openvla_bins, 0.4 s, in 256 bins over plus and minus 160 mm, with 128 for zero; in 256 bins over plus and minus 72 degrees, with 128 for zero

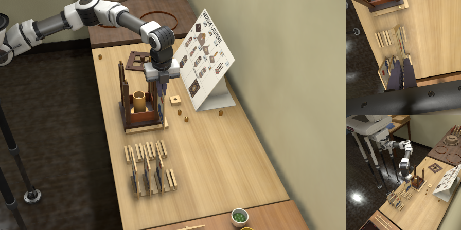R -38 -80 1423, -1 70 72, 97 -16 18, 4. Base. Camera 1275, 2 -71 -70

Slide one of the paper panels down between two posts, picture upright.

83 55 140 130 128 128 0 128 128 128
